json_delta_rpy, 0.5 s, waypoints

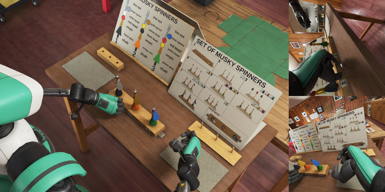R 487 -258 155, 12 81 -58, 99 -14 1, 9, tips 18 30 106, 18 64 107, 7 44 74, -10 40 66, -22 39 59. L 474 69 28, 68 12 -72, -17 99 1, 18, tips 15 -24 124, 15 -69 125, 6 -44 75, -10 -40 66, -21 -39 60. Base. Camera -10 -590 1181, 42 43 -80, 72 -69 1

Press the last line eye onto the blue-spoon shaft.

{"right": {"position": {"x": 0.4, "y": 0.1, "z": -0.1}, "grip": 0.09, "thumb": {"thumb_x": 0.0, "thumb_y": 0.1, "thumb_z": -0.1}, "index": {"index_x": 0.2, "index_y": -0.6, "index_z": -0.2}, "middle": {"middle_x": -0.4, "middle_y": 0.2, "middle_z": -0.2}, "ring": {"ring_x": 0.0, "ring_y": 0.0, "ring_z": 0.1}, "little": {"little_x": 0.1, "little_y": 0.2, "little_z": 0.1}}, "left": {"position": {"x": -0.4, "y": -0.3, "z": -12.5}, "rotation": {"roll": -0.1, "pitch": 0.0, "yaw": 3.0}, "grip": 0.20, "thumb": {"thumb_x": 0.1, "thumb_y": 0.1, "thumb_z": 0.0}, "index": {"index_x": -0.1, "index_y": -3.1, "index_z": 0.0}, "middle": {"middle_x": -0.1, "middle_y": 0.2, "middle_z": -0.4}, "ring": {"ring_x": -0.1, "ring_y": -0.1, "ring_z": -0.2}, "little": {"little_x": -0.1, "little_y": -0.4, "little_z": -0.5}}, "base": {"forward": 0.0, "left": 0.1, "turn_left": 0.0}}
